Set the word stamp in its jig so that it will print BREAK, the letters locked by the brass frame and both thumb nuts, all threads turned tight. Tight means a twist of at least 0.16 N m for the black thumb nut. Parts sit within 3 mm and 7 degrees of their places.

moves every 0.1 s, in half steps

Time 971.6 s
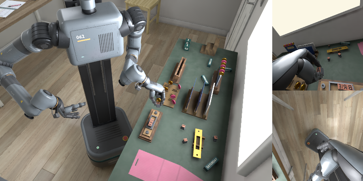C548 R428712409581540543455589503096t517487622i529606623m506607625r482607621e332662443 L532711425515594471401512488003t516468624i525441625m506455563r486458556e497693522

L514504524500492498500
L509502514
L503500505
hold
hold
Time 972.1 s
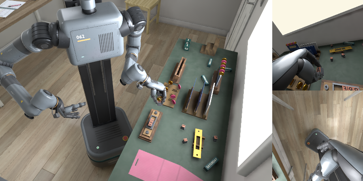C548 R428712409581540543455589503096t517487622i529606623m506607625r482607621e332662443 L534712427517594471402513485003t516468624i525441625m506455563r486458556e496692525

B500500499
B500500489
B500500471
R498500500 B500500454
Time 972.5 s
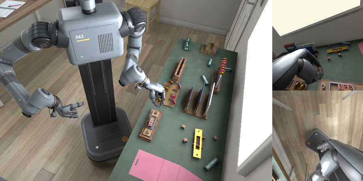C548 R424712409583540538455589506096t517487622i529606623m506607625r482607621e330663447 L531712422515594470401512490003t516468624i525441625m506455563r486458556e498692523

L498498498 B500500447
B500500452
B500500467
B500500487
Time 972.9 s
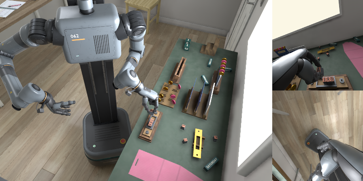C548 R414712412588540527456589511096t517487622i529606623m506607625r482607621e326662463 L521712411511594468401513503003t516468624i525441625m506455563r486458556e502692514

R504500499 L502502502
hold
hold
L500498500
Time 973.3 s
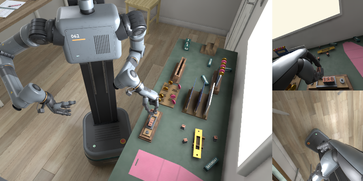C548 R415712412587540528456589511096t517487622i529606623m506607625r482607621e326663463 L522712412511594468401513502003t516468623i525441625m506455563r486458556e502692514

hold
hold
hold
L492498492500504502500
L484496483502506502500
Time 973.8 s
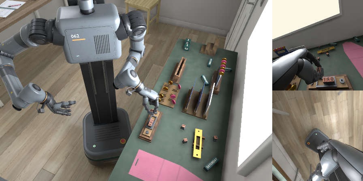C548 R415712412587540528456589511096t517487622i529606623m506607625r482607621e326663463 L521712411510594468401512504003t516468623i525441625m506455563r486458556e502692513

L481500480502506500500
L481502480498508500500
L489502488
hold
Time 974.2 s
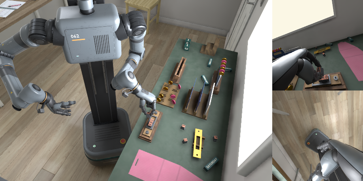C548 R415712412587540528456589511096t517487622i529606623m506607625r482607621e326663463 L518712407509594468401512508003t516468624i525441625m506455563r486458556e502693510

L500500500
hold
B500500502
B500500512
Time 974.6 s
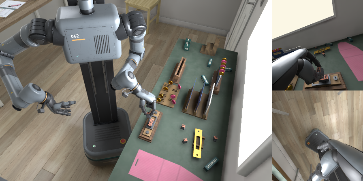C548 R415712412587540528456589511096t517487622i529606623m506607625r482607621e326663463 L518712408509594468401512508003t516468624i525441625m506455563r486458556e502693510

B500500529
R502500500 L502500502 B500500546
B500500553
B500500547
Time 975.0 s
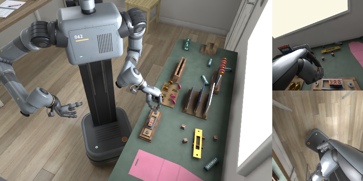C548 R425712409583540540455589505096t517487622i529606623m506607625r482607621e330663450 L528712419513594469401512494003t516468623i525441625m506455563r486458556e499693518

B500500531
B500500512
L498500498
L498500498
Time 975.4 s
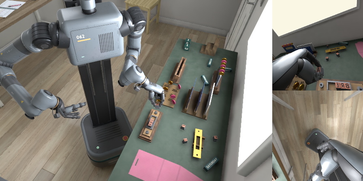C548 R428712409581540543455589503096t517487622i529606623m506607625r482607621e332663443 L530712422514594470401512491003t516468624i525441625m506455563r486458556e496693521

hold
hold
hold
hold
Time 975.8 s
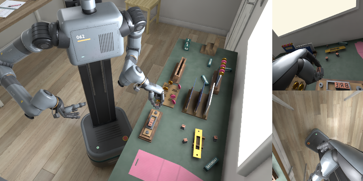C548 R428712409581540543455589503096t517487622i529606623m506607625r482607621e332663443 L530712422514594470401512491003t516468623i525441625m506455563r486458556e497693521

L507498511500496500500
L513496520502494500500
L516500525502492500500
L516504523500492498500
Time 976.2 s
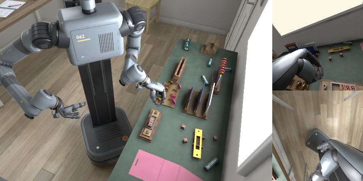C548 R428712409581540543455589503096t517487622i529606623m506607625r482607621e332663443 L533712426516594471402512486003t516468623i525441625m506455563r486458556e496692523

L509502514
hold
hold
hold
B500500495
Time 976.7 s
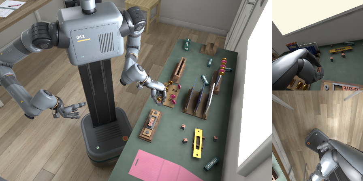C548 R428712409581540543455589503096t517487622i529606623m506607625r482607621e332663443 L534712427517594471402513485003t516468623i525441625m506455563r486458556e496692524

B500500480
B500500461
R498500500 L498498498 B500500449
R496500501 B500500449
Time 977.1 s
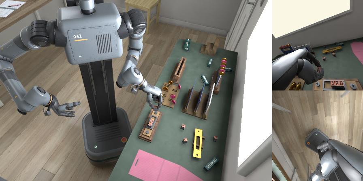C548 R419712411586540533455589509096t517487622i529606623m506607625r482607621e328663454 L526712417513594469401513497003t516468623i525441625m506455563r486458556e499692519

B500500460
B500500478
R504500499
L502502502
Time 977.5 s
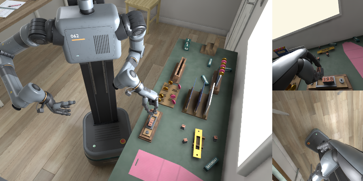C548 R415712412588540528456589511096t517487622i529606623m506607625r482607621e326663464 L522712412511594469401513503003t516468623i525441625m506455563r486458556e502692513

hold
hold
hold
hold
L500500498
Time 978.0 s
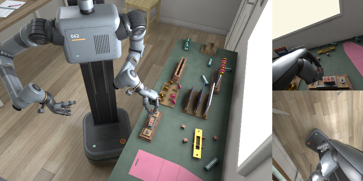C548 R415712412587540528456589511096t517487622i529606623m506607625r482607621e326663463 L522712412511594469401513502003t516468623i525441625m506455563r486458556e502692514

L492498492500504502500
L484496483502506502500
L481498480500506500500
L483502479498508500500
